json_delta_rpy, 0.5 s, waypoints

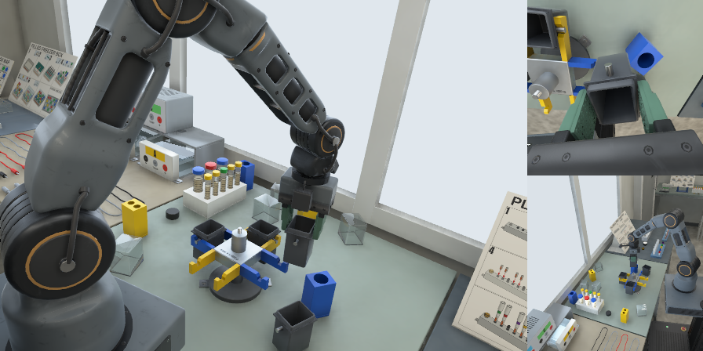R 422 -199 193, 0 0 -100, 7 -100 0, 51. Base. Camera -192 -369 591, 83 35 -43, 43 -90 9

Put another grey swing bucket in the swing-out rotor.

{"arm": {"position": {"x": -32.6, "y": 40.9, "z": -0.2}, "rotation": {"roll": 0.0, "pitch": 0.4, "yaw": -15.2}, "grip": 0.44}}
